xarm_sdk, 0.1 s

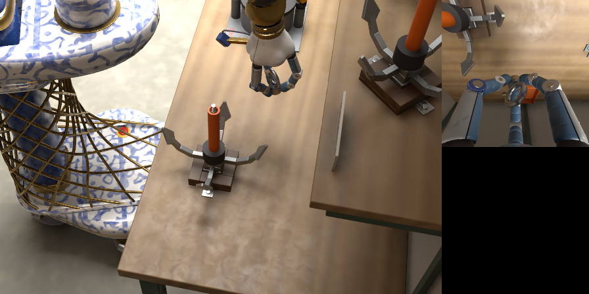R 442 -380 167, 14 -5 -99, 78 62 7, 19, tips 0 -18 146, 15 8 147, -16 9 146. Base. Camera 223 -1198 1127, 8 58 -81, 99 -13 0
arm.set_servo_cartesian([442.1, -379.6, 167.4, 175.8, 7.3, 127.9])
arm.set_gripper_position(115)
arm.move_thumb(0.0, -17.7, 146.3)
arm.move_index(14.7, 8.4, 146.5)
arm.move_middle(-15.5, 9.4, 146.0)
base.move(0.0, 0.0, 0.0)

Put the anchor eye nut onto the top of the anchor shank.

arm.set_servo_cartesian([413.5, -394.9, 217.1, 178.2, 6.5, 144.1])
arm.set_gripper_position(25)
arm.move_thumb(0.0, -1.1, 138.5)
arm.move_index(-6.3, -3.7, 133.5)
arm.move_middle(3.1, -1.7, 134.3)
